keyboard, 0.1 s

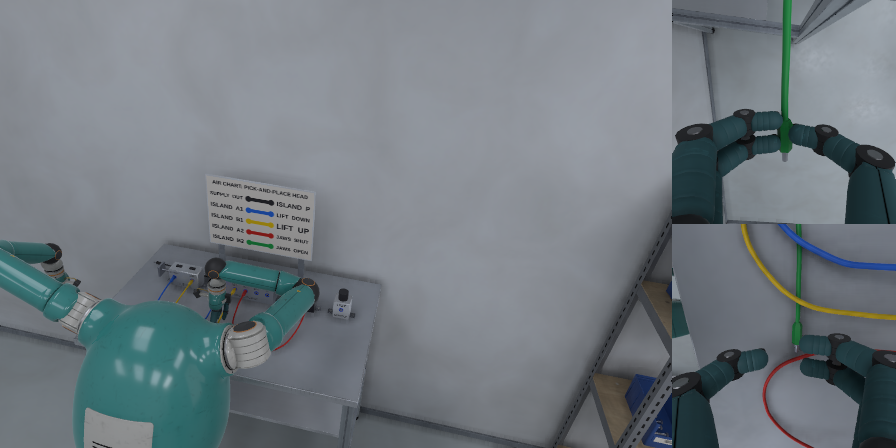R -319 1187 1242, -1 100 -1, 11 1 99, 26, tips 0 -22 129, 12 21 131, -12 21 130. L -904 1239 1338, 0 100 -1, -15 -1 -99, 5, tips 0 13 130, 12 -10 131, -12 -10 131. Base. Camera 1258, 4 52 85, 100 -8 0

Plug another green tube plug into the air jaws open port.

R> x1 L> a1 x5
